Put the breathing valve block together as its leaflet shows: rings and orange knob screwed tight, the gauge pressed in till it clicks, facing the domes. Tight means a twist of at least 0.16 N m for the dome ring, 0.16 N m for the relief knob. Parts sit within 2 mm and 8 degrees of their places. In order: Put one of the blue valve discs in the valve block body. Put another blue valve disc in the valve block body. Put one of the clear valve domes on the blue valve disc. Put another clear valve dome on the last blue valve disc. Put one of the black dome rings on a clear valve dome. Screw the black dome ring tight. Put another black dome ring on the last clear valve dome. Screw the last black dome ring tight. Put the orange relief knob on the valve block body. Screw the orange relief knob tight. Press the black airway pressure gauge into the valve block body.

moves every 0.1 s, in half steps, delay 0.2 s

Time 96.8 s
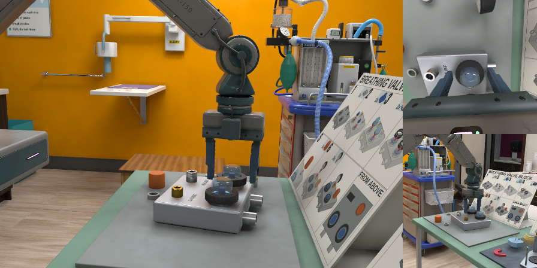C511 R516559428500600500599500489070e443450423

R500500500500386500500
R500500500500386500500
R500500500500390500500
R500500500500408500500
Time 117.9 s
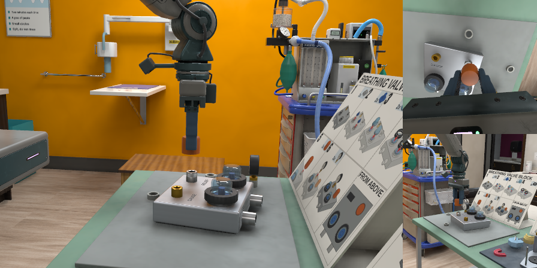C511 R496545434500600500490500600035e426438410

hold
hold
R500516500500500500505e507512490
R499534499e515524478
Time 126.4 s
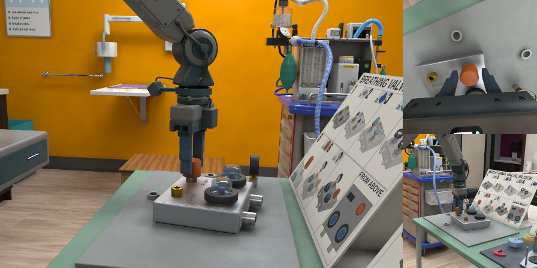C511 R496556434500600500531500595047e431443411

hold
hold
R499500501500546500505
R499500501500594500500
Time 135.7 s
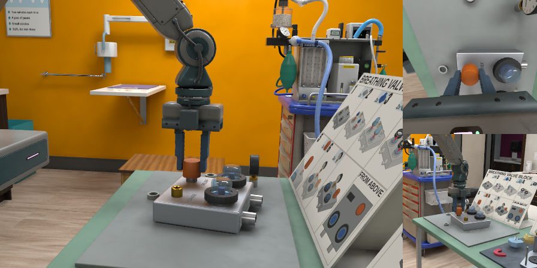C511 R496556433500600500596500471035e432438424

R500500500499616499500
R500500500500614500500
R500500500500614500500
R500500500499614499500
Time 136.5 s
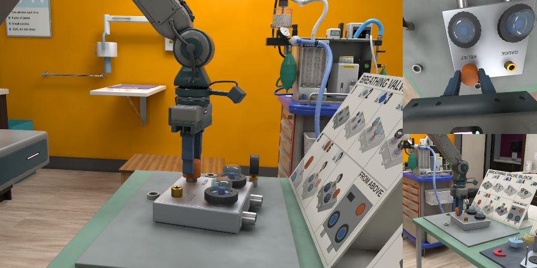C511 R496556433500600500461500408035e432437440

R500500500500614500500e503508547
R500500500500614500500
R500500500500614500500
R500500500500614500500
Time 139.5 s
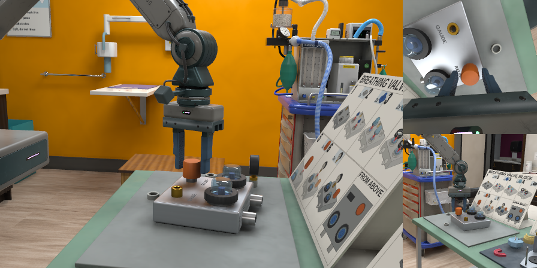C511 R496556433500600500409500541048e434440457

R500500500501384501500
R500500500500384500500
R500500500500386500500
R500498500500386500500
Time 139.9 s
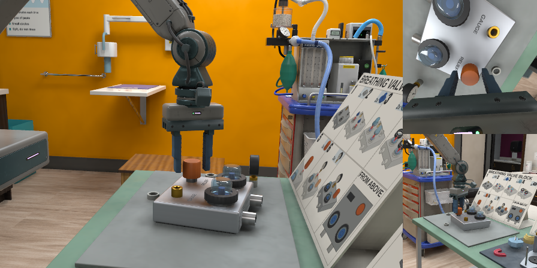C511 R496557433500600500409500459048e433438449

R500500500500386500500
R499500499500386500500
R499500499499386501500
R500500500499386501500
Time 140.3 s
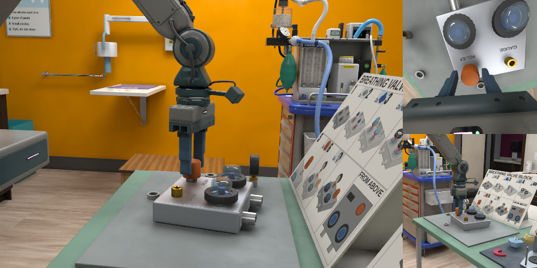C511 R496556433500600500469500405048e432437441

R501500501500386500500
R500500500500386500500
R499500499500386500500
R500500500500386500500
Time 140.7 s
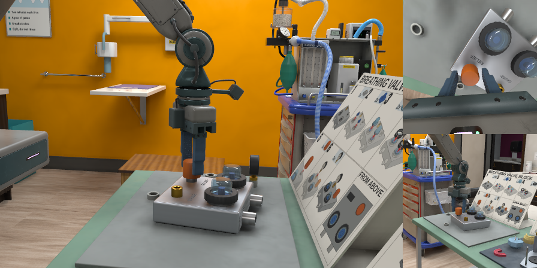C511 R496556433500600500550500413048e432437433

R500500500500386500500
R500500500500386500500
R500500500500386500500
R500500500500386500500
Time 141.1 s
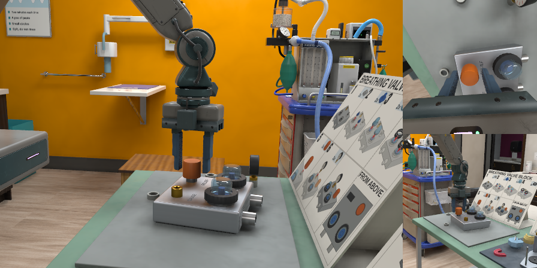C511 R496556433500600500598500479048e432438425

R500502500499386501500
R500500500499386501500
R500500500500390500500
R500500500500408500500
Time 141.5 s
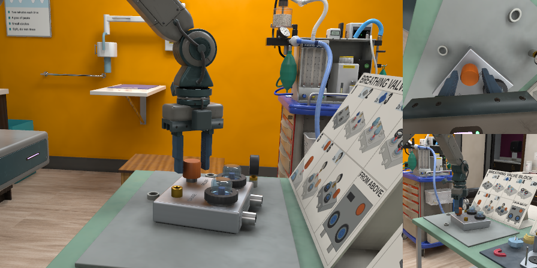C511 R496557433500600500581500559048e432441417

R500500500500430500460
R500500500500458500460
R500500500500482500460
R500500500500496500490
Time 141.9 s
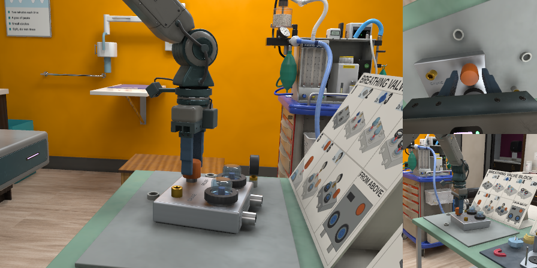C511 R496557434500600500526500596048e431443410

R500500500501500501490
R500500500500500500490
R500500500500500500500
hold
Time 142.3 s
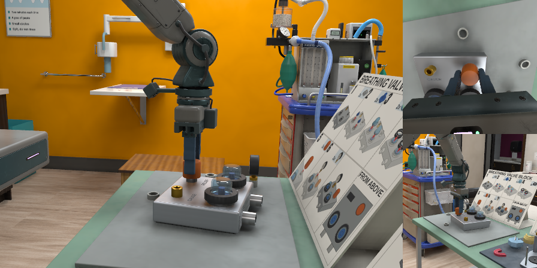C511 R496557434500600500518500598034e431444409

hold
R500500500500546500505
R500500500501590499500
R500500500501610499500
R500500500500612500500
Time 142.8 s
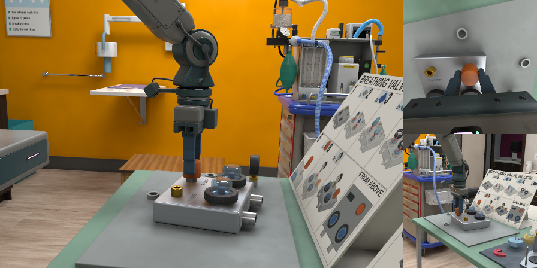C511 R496557433500600500530500596034e432443410

R500500500500612500500
R500500500500610500500
R500500500499610499500
R500500500499612499500
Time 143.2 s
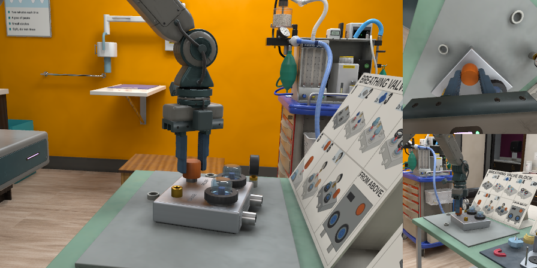C511 R496557433500600500590500544035e432440418

R500500500501612499500
R501500501501612499500
R501500501499610499500
R501500501499610499500
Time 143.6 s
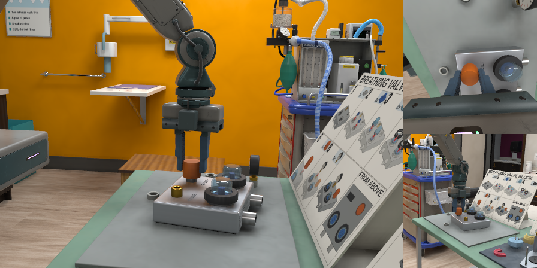C511 R496557433500600500594500465035e432438426

R501500501500612500500
R503500500500612500500
R503500500499610499500
R501500499500610500500
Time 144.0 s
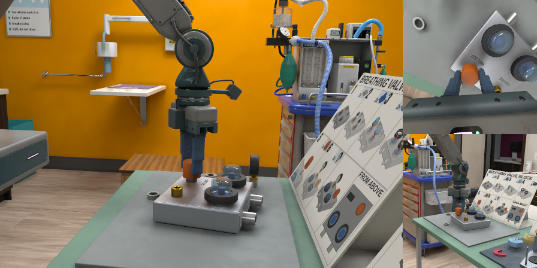C511 R496557433500600500539500408034e432437434

R501500499500612500500
R501500499500612500500
R501500499500612500500
R501500499500612500500e503506547
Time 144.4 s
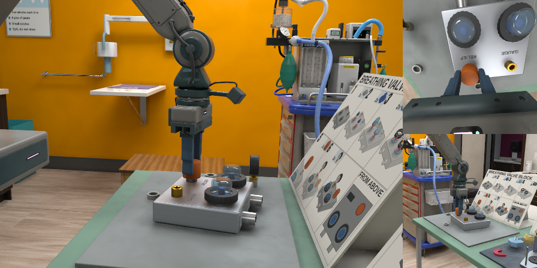C511 R496557433500600500461500408034e433437441

R501500499500612500500
R501500499500610500500
R501500499500610500500
R501500499500612500500
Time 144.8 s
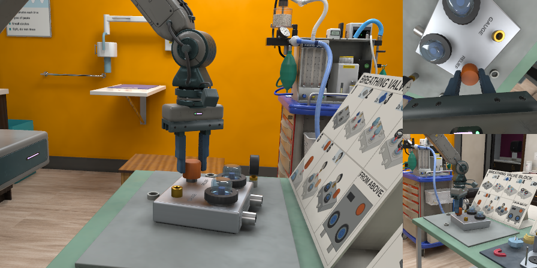C511 R496557433500600500406500466034e433439450

R501500499500612500500
R501500499500612500500
R501500499500610500500
R501500499500610500500
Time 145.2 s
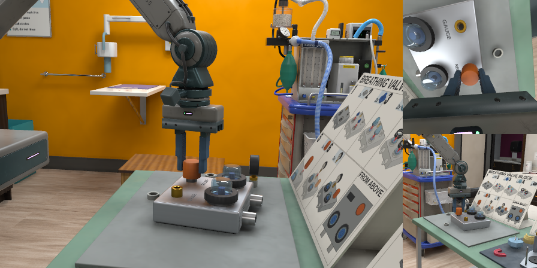C511 R496557433500600500411500545034e434441458

R500500500501612501500
R500500500501610501500
R499500499501594501500
R499500499501572501505
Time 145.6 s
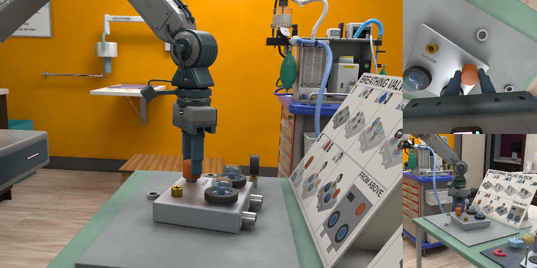C511 R496557433501600500470500595035e435444467

R499500499500540500500
R499500499499516501505
hold
hold
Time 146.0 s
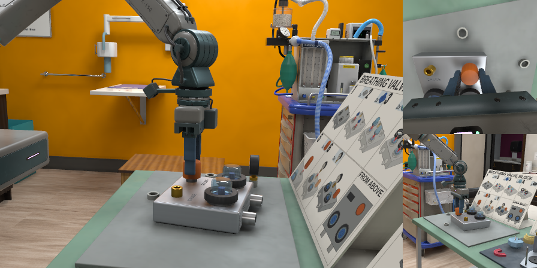C511 R497557433501600500520500598035e435447472

R500500500500502500500
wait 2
R500500500500518500500
R500500500500532500500
R500500500500530500500
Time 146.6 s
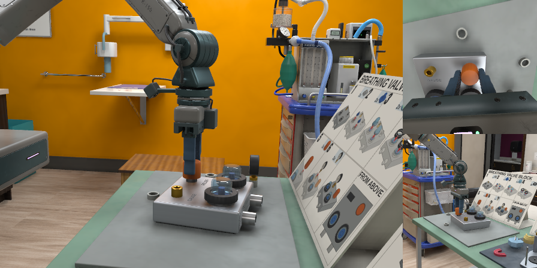C511 R496557433500600500522500598035e435447472

R500500500500518500512
R500500500500512500500
R500500500500508500500
hold
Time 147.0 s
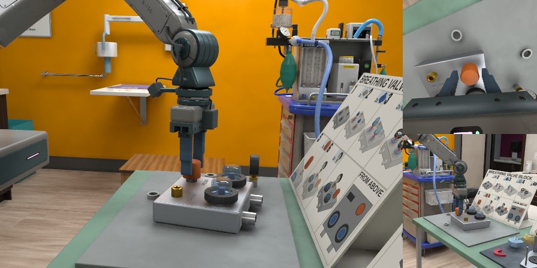C511 R497557433500600499538500592048e436448474

R499500499500502500500
hold
hold
R501490501500486500500
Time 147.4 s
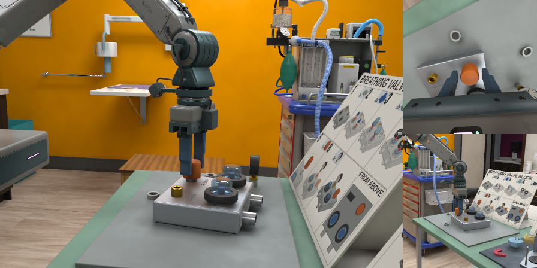C511 R496557433500600500541500591048e436449474

R504480504500468500500
R516466512500446500500
R531458523500428500500
R550462535500416500500
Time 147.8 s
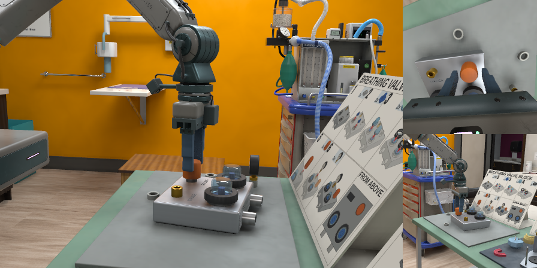C511 R497554433500600500527500596048e435447473

R563474544500410500490
R570488548500410500500
R570494548500410500500
R570498548500410500500
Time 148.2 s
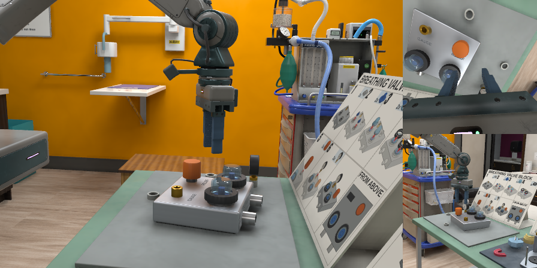C511 R508547441500600500465500594038e435446469

R570500548500410500500
R564504546500414500500
R555508540500420500500
R538512527501438499500
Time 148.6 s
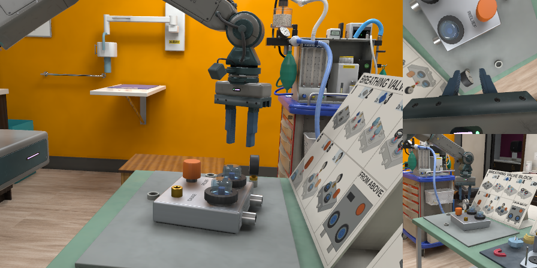C511 R523547451500600499415500553038e442453467

R522514515501458499500
R509508505501478499500
hold
hold
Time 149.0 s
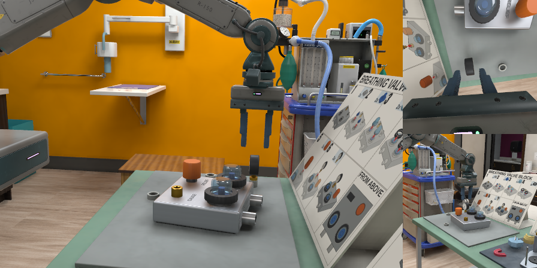C511 R530549456500600500401500515038e448459464

R500512500500500500500
R499526501
R500548503
R500560503500498500500
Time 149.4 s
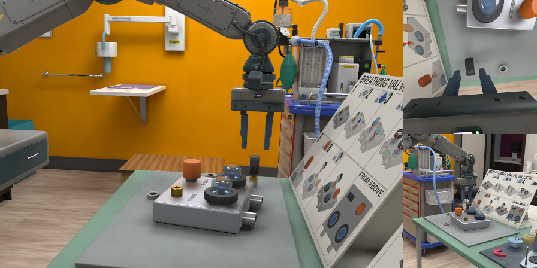C511 R530551456500600500401500513038e448460464

R500554500
R499536499
R500516500
hold
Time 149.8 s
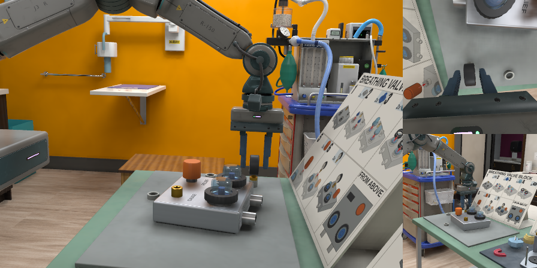C511 R530562457500600500401500513038e451464465

hold
R500498500500500500462
hold
hold
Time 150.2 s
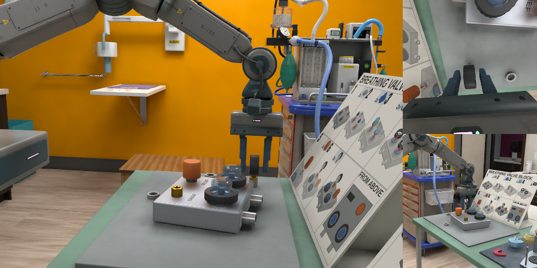C511 R530563457500600500401500513038e451465465

hold
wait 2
R499486499500482500500
R499470499500460500500
R499442499500434500500
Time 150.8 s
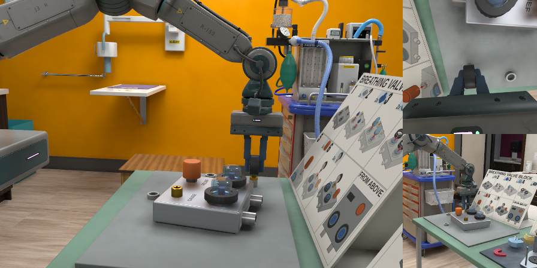C511 R530563457500600500401500512019e451465465

R497420494500414500500
R485412481500402500500
R469418466500396500500e466440463
R454444447499392501500e460438455
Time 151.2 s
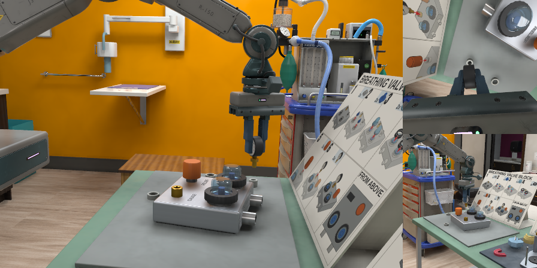C511 R530550456501600500408501460019e449459461

R441470434499392501500e460440446
R436490425500392503500
R433496422500390503500
R432500424500390500500
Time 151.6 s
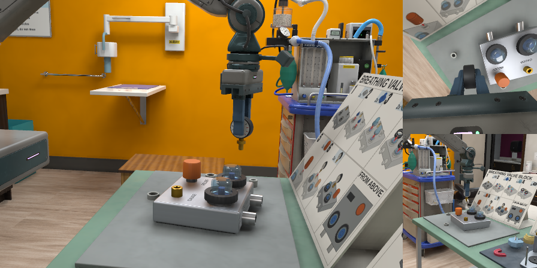C511 R519540445501600500463500407019e440446451

R433500425500392500500
R433500425499392501500
R435500423499392501500
R436504428500396500500
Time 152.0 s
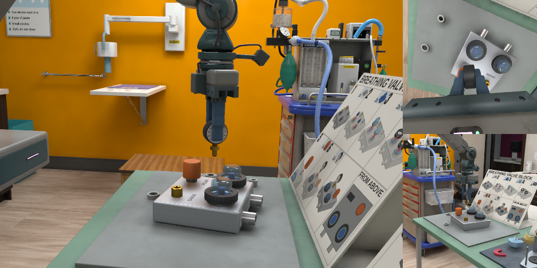C511 R505540429500600500540500408019e431436438

R442510433500404500500
R460516455499424501500
R479518475499446501500
R491514492500472500500
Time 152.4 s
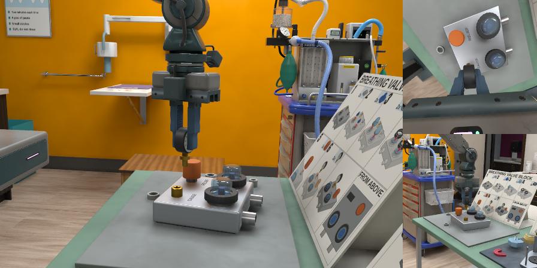C511 R492541414501600500591500458019e422431426

R496506496500490500500
hold
hold
R501514499500502500500
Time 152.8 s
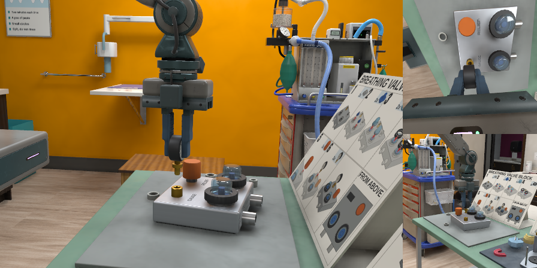C511 R490544412500600500597500475019e421431423

R500530497
R499534499500502500500
R500530500
R500524500
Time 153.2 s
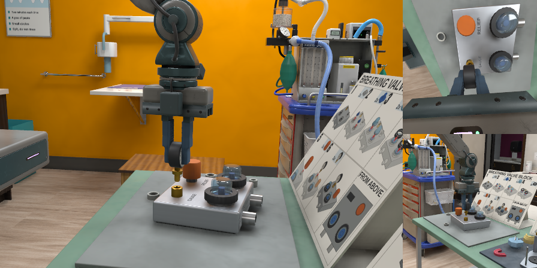C511 R491548412500600500597500474019e423432422

R500522500
R500522500
R500522500
R500526500
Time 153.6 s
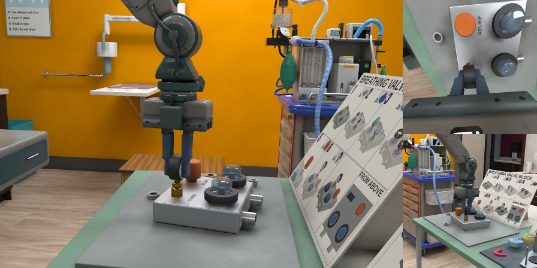C511 R490553412500600500597500474019e426434422

R500532500
hold
R500532500
hold
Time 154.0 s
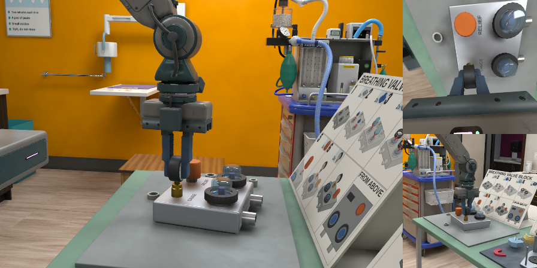C511 R490553412500600500597500474019e427435421

hold
R500522500
R500512500
R500504500
R500496500
R500494500
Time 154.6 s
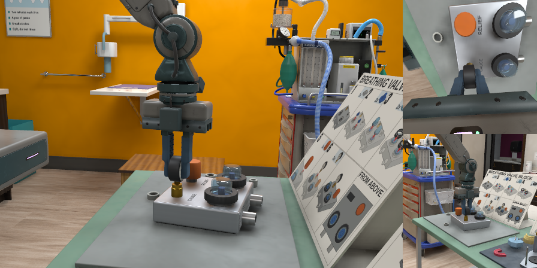C511 R490553412500600500597500474019e426435421

hold
hold
R500496500500500500523
R500498500
R500494500
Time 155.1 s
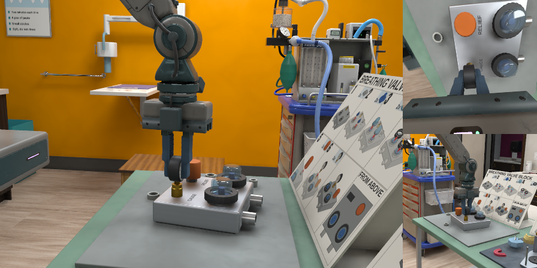C511 R490553412500600500597500474019e426435421

R500486500
R500462500
R497438500500500500540
R497416500500500500540
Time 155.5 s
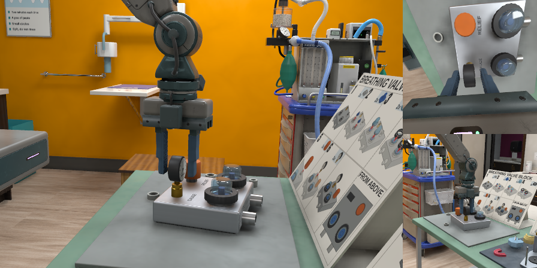C511 R491551412500600500597500474042e425434422

R500406500500500500537
R500420500
R499448499
R500476500
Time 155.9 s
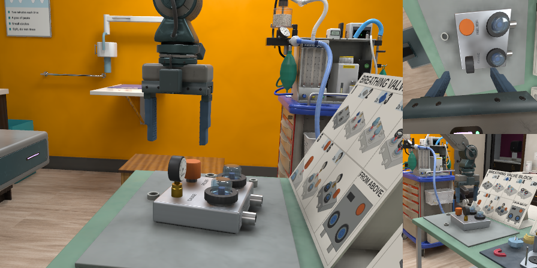C511 R490535412501600500597499474088e417428424

R500492500
hold
hold
hold
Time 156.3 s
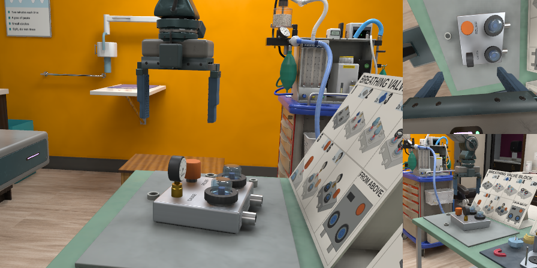C511 R490528412500600500597500474110e414426425

hold
hold
hold
hold
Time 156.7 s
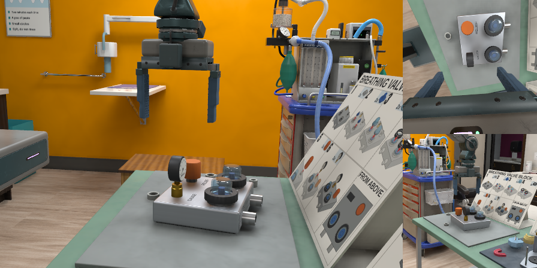C511 R490528412500600500597500474110e414426425

hold
hold
hold
hold
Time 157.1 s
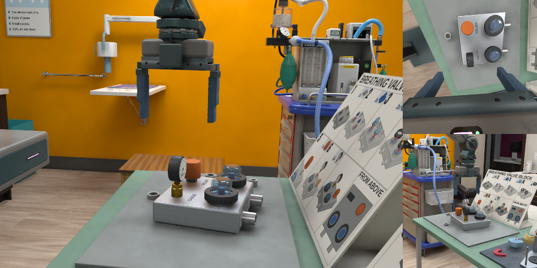C511 R490528412500600500597500474110e414426425

done
